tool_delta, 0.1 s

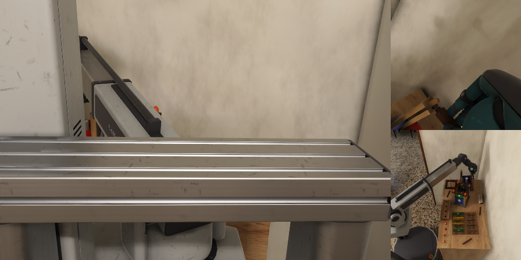R -400 343 1324, 9 99 4, -12 -3 99, 7, tips 15 35 122, 21 59 122, 3 55 123, -13 53 120, -27 54 107. Base. Camera 1492, 1 33 95, 100 -3 0

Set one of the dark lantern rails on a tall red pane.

R500500505499500500493t500515494i499493498m501492496r500499500l500500500 B500500500
